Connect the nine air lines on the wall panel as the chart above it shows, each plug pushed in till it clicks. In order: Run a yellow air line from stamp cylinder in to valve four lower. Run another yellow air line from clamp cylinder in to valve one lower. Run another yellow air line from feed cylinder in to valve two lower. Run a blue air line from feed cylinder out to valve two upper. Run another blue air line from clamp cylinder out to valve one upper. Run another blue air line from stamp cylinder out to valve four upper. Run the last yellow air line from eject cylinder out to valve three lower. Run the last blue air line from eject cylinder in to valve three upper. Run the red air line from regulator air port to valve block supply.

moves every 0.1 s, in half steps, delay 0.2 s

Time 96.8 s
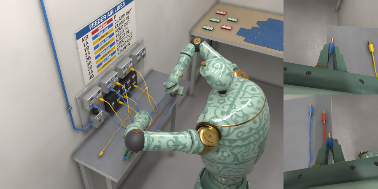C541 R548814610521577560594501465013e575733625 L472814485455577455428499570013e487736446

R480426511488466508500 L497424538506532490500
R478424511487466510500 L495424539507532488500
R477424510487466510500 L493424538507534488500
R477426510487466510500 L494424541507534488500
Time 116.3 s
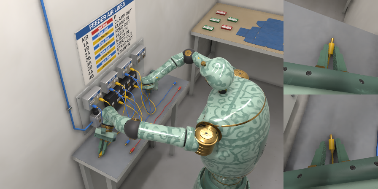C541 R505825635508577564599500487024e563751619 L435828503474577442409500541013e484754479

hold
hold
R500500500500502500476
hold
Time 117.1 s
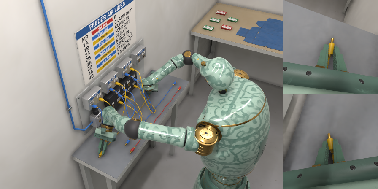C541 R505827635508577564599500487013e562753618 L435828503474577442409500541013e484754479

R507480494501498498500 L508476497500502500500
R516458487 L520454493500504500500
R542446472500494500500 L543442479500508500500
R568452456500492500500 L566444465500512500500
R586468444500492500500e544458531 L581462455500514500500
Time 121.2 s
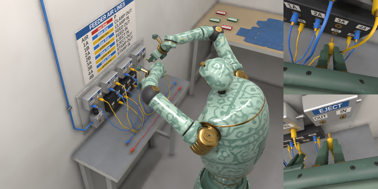C541 R503762628446577534553500585013e601723635 L485793598446578531549500587013e504731510

R471522508 L481550520
R483514504 L489526511
hold
hold
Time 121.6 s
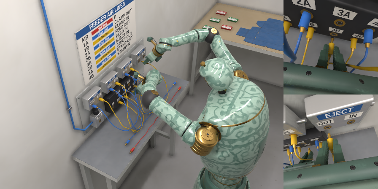C541 R496767630446577533552500585013e595726634 L481806603445577533551500586013e504742515

hold
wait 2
L501500498
hold
L500500500
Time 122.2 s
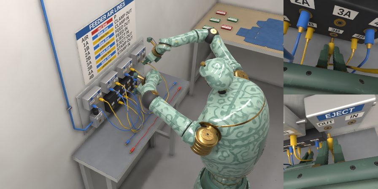C541 R496767630445577533552500585013e594726634 L481807603445577533551500586013e504743516

hold
hold
hold
R494498504 L497502503
R486498507 L491504507500502500500
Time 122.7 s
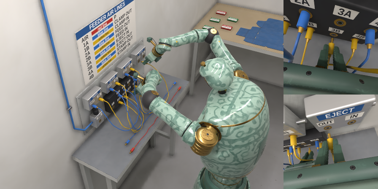C541 R496767630445577533552500585013e595726634 L480807604445577533551500586013e504743516

R484500508501500503500 L488502508
R486498507 L488500508
R488498508 L488498508
R486498507 L486498507502500501500
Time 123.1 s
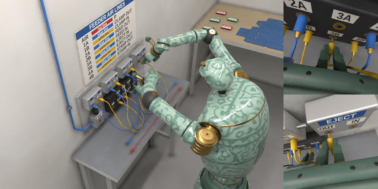C541 R493767631445576534552500585013e593727633 L478808605446577533552500585013e504745516

R489500506 L487500505
L492500503
hold
hold
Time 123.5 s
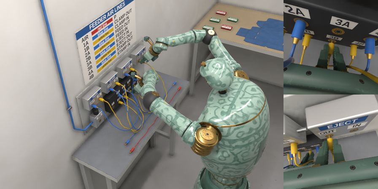C541 R491767632445577534552500585013e591727633 L477808606446577534552499585013e505746517

R491500507501500503500 L489500506501500503500
R483500510503500503500 L483502510503500503500
R479500513502500505500 L478502512502500505500
R476500516504500506500 L474502515502502505500
R477500514 L477502514
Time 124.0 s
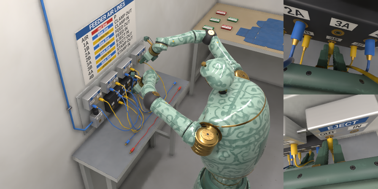C541 R491767633445576534552500585013e590728633 L476808606445576534552499585013e505747518

L480502511
hold
hold
hold
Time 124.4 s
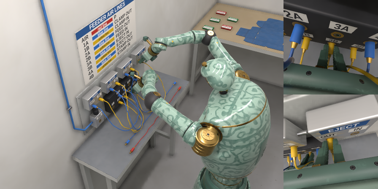C541 R489767633444576535552499585013e589728632 L475808607445576533552500585013e506748518

R491500505499500502500 L489500506502500501500
R497498501498500499511 L497500501501502498511
R500498500 L498500499
L503500499
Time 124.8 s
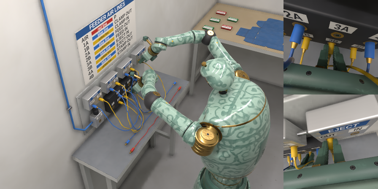C541 R489767633445576534552500585015e589728632 L475807607445577533552500585018e506747518

hold
R504496500 L505496498
R514492493 L517488490500498500500
R532482485501502498500 L532470479
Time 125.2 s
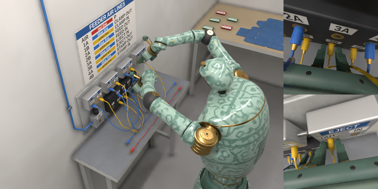C541 R489767633445576534552500585024e590728632 L475807607446577534553500585024e505747518

R559476483497508497500 L544442471499494497500
R580480485496518494500 L549420466497490497500
R586488490494526493500 L551408465497488497500
R587496494495530491500 L549404464498486495500
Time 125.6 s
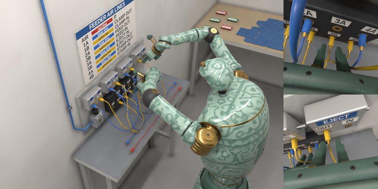C541 R498764631447577535556500583024e595725633 L482799602445577532550499587024e504740515

R576508503494532493500 L547404463498484495500e518438482
R564520513495532496500 L545408460498484495500e521440480
R555528518499532497500 L538422444496478494500e520440473
R552530521499534497500 L525442424496470494500
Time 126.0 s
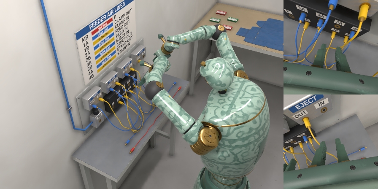C541 R515764631459581542572501569024e604721634 L492779595444579526541499591024e508725511

R550528520499534497500 L506476407498466495500
R550530520499532497500 L490510399499462497500
R548530520498532499500 L479530394499460497500
R550530520498532499500 L476534395499460497500
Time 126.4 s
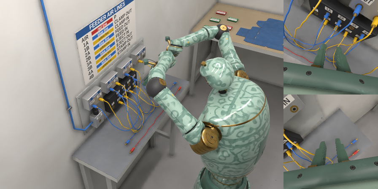C541 R526771635471582550587500549024e608722636 L496770578443581513520499598024e509714503

R550530520501532498500 L477534393497462497500
R549530518501532498500 L479534394497462497500
R548534515501532498500 L479536394499460497500
R546540514501532498500 L480538397499460497500e469516448
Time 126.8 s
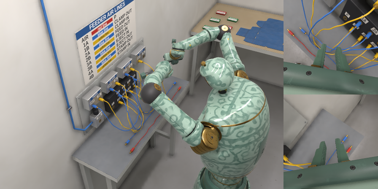C541 R536777640484582555596500528024e611723637 L490777556443582497493499600024e504712492

R541544510501532498500 L485542405498460499500
R538550507503532499500 L487550415496460498500
R535554504504532500500 L493554428496460500500
R534558501504532500500 L500560437495462502500
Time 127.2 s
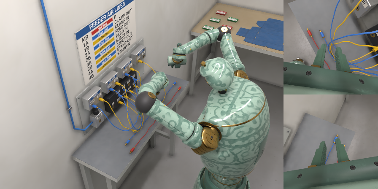C541 R545787643498582557600499504024e612726638 L487786536447583481465499594024e498715481

R530560500505532498500 L504564448496462505500
R529562497505532498500 L506568455496462505500
R529562497505532498500 L509570458494462504500
R529562497504530500500 L508570460494462504500
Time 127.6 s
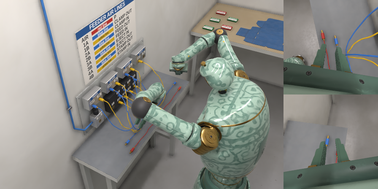C541 R552800644513580559598499480024e608731640 L486799523453581465440500580024e493721479

R521562502504530500500 L496566468496464505500
R505558509505530498500 L479562483497466503500
R473540524504522500500 L449544509497474501500
R449522535502514501500 L427522535499484502500
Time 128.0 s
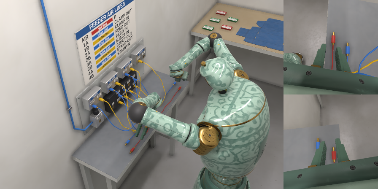C541 R557813644527578557591499458024e602738641 L486814516462578450420500561024e489732483

R450510533500508500500 L433506537
R465504522500504500500 L451502530500498500500
R480498511 L474500515
L493498506
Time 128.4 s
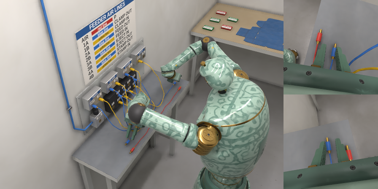C541 R548818650534577555585499448024e592743639 L473819521468577445414500551024e489738488

hold
hold
hold
hold
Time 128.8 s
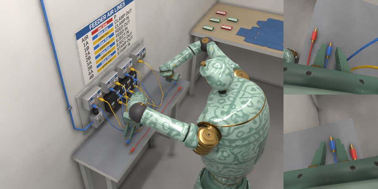C541 R547818651533577555585500448024e590743638 L471819523468577445414501551024e489739490

R503514499 L502514501e496516498
R502528501 L502530501500502500500
R500534500 L503536499
R500530500 L503532499499502502500
R503524499 L503526499
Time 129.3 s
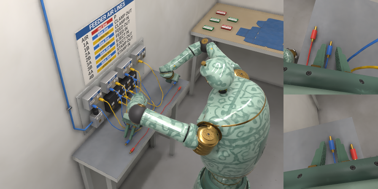C541 R547821651534577555585500448024e590745638 L471822523467577445414501552024e489742490

R503518499 L500518500
R500510500 L500510500
R500504500
hold
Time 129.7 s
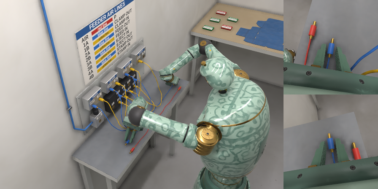C541 R547827651533577555586500448024e589749638 L471828523466577445415500552024e489746492

R503498499500500500476 L502500501500500500476
hold
hold
hold
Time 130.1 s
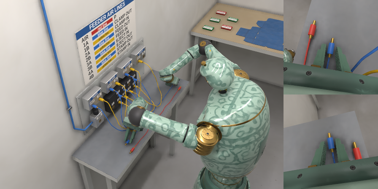C541 R547827651533577555586500448013e589749638 L471829523466576445415500552019e489746492

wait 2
R506480496500498500500 L509478495501502498500
R515458489500496500500 L519454490501506498500
R537446472500490500500e541462510 L541440478502510501500
R561448456500484500500e559466515 L564440466500516500500
